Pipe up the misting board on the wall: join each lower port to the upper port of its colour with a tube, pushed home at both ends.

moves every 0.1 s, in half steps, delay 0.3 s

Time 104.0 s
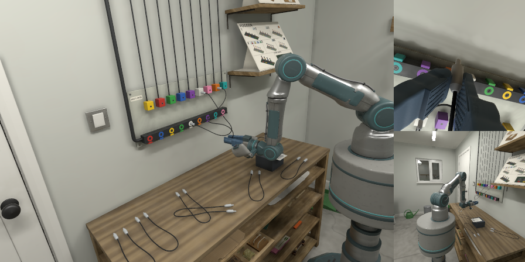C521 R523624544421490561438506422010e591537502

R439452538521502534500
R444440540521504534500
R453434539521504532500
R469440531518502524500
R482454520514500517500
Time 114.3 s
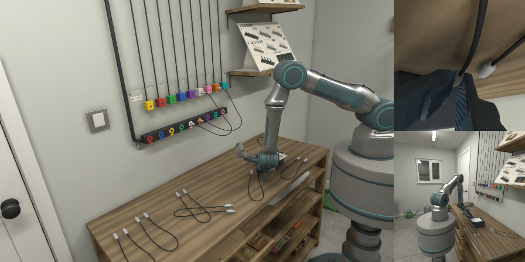C521 R569671541500564577406474522008e590536490

R502476496
hold
hold
hold
hold
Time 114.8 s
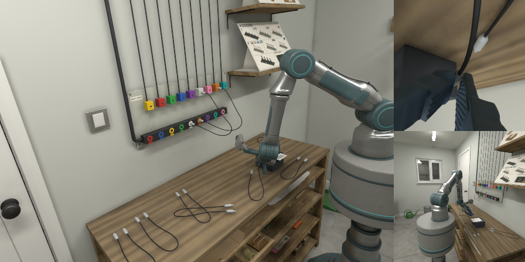C521 R569662539500564577406475522006e595529489

hold
R502508504
R503520506
R505524506
R504514502
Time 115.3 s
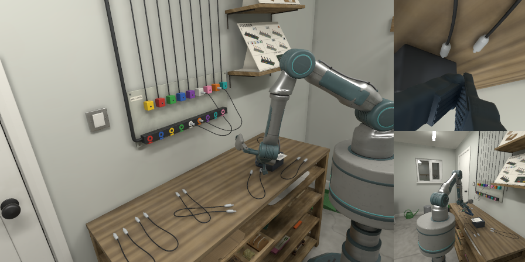C521 R569662539500564577406475522000e594529489

R502502500500500502500
hold
hold
R500496496494498503521
R497494492486496503500
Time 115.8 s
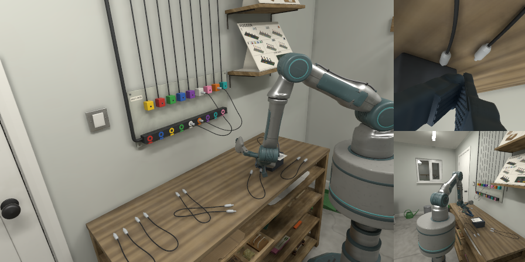C521 R569666540500564577406474522000e592532490

R493490489476494504500
R491490485473492507500
R491490487476492506500
R497492490482494504500
R497496494
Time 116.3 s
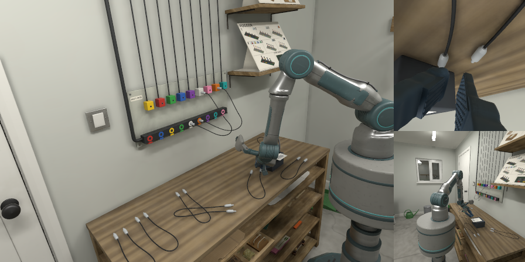C521 R567665538496572569406474522021e597526493

hold
hold
R504496500500500502500
hold
hold
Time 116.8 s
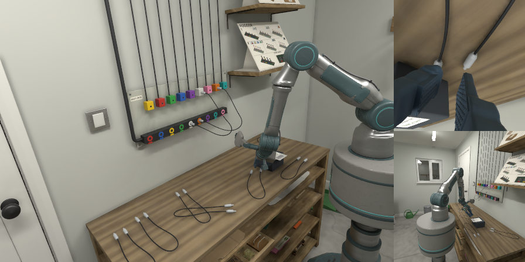C521 R566664536492579561406475521021e600523494

hold
hold
R502498502
R502500502
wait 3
R497504508504504498500
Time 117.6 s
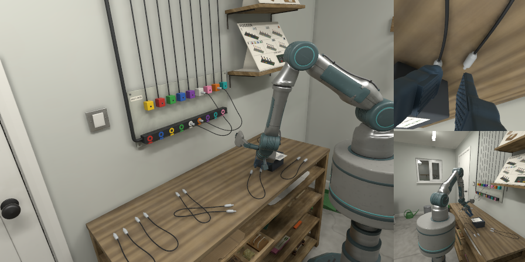C521 R566664536492579561406474521021e600523495

R490514517512510497500
R480526526518516494500
R477532530524518494500
R477532530524518494500
R482532526520516494500
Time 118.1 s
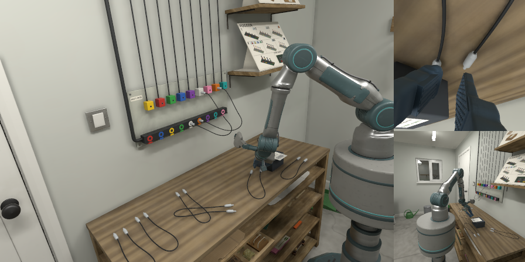C521 R564667538496576565406474524021e595529494

R492526517512510497500
R499520510
R502512504
R502510502
hold
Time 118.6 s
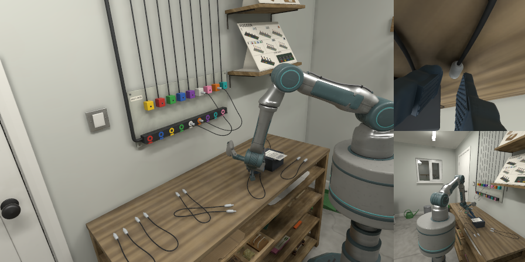C521 R559675545509565575409475533021e586544494

R502506500500500502480
R502506500500500502500
hold
hold
hold
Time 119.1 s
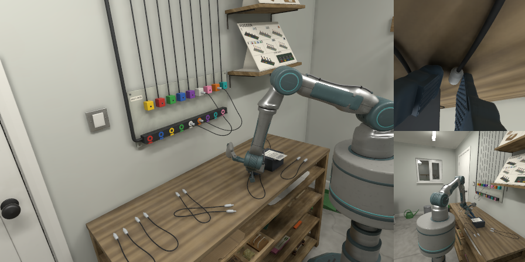C521 R559676545509565576409475532020e586545494

hold
hold
R502494500
R502486500
R502474500
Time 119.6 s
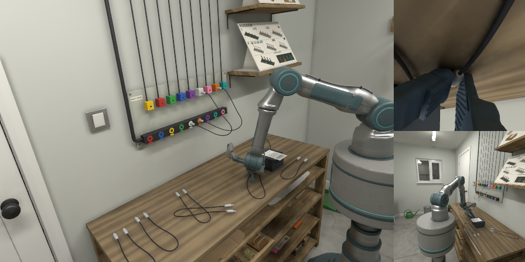C521 R559677545509565576409475532009e586545494

R502464498
R499452492
R499444488
R499446490
R499458494
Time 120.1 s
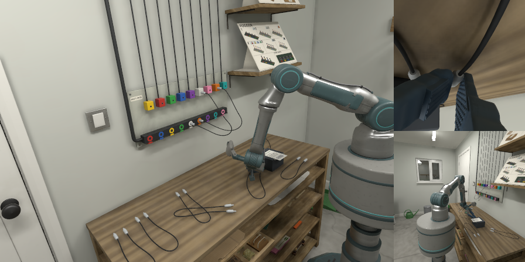C521 R559672545509565576409474532009e588540493

R502476498
R502490498
hold
hold
hold
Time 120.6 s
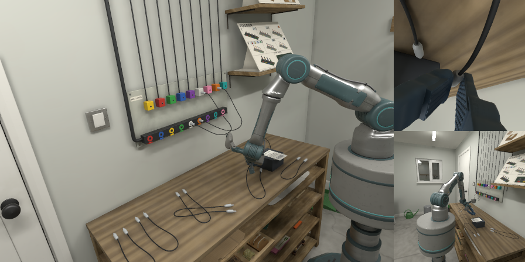C521 R558662543509565576409475532009e592533492

R504476502498492504500
R502452502497482506500
R500422500493472511500
R500406500493468513500
R500394498492466517500
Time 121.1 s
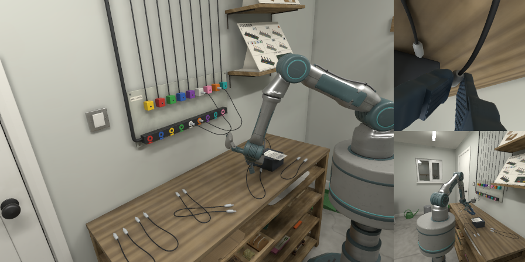C521 R558660543505565576408473529009e595528492

R500392498492466519500
R500390498492466521500
R500388500492466521500
R500384498494466521500
R500380498496468520500
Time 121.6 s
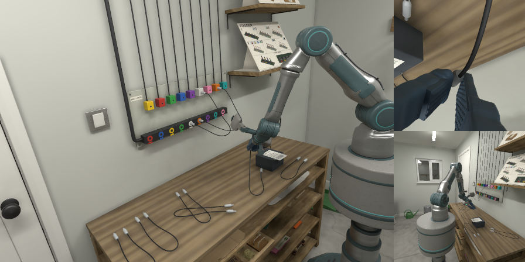C521 R558635542475569568408462504009e619503494

R500380498498468520500
R500380498500470518500
R500380498504470518500
R500378498508470515500
R502378498511470513500
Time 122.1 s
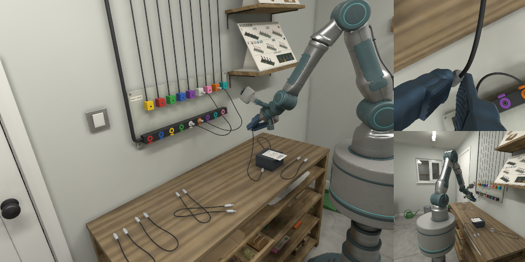C521 R557606542445564553418446480009e652488494

R502376496515472511500
R502378498519472508500
R500382498520472504500
R500398502522476500500
R501412506524478494500
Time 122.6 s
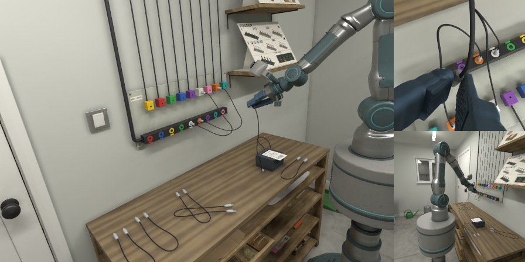C521 R557575541426552541433441455009e678484488

R499426512525482490500
R496436520527482483500
R493458533528486477500
R488484547525490471500
R486516560523496468500
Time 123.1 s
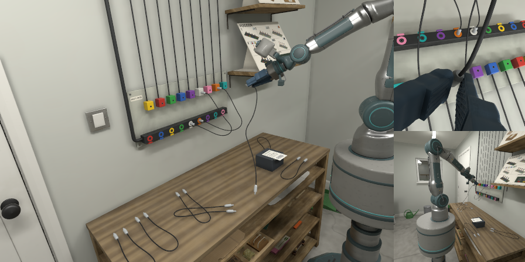C521 R556553543420548536442455432009e688484484

R484542568521498466500
R487554574519500464500
R490556579519502464500
R492548583519504466500
R494542585521504468500
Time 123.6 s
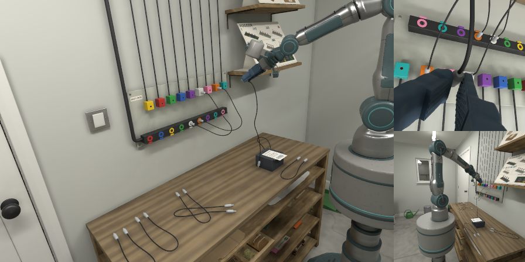C521 R552555557432561542440487421009e674484491

R496534585523504468500
R496530585525504467500
R496524587527504469500
R499520591529506471500
R500516580526506475500
